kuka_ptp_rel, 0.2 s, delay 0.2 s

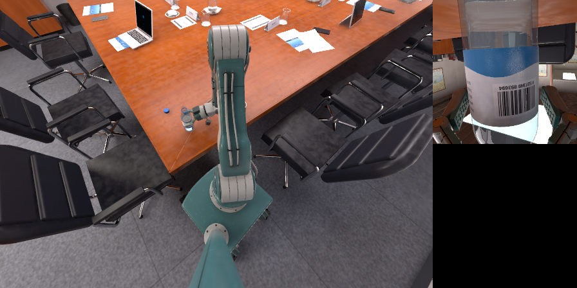R joints 38 43 123 -100 -72 15, 438 -91 89, 51 78 -35, -83 55 0, 70. Camera -13 109 713, 33 -32 -89, -69 -72 0

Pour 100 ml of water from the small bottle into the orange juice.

PTP_REL {A1 0.07, A2 -0.05, A3 0.03, A4 -0.06, A5 -0.02, A6 0.02}
GRIP(42.8)
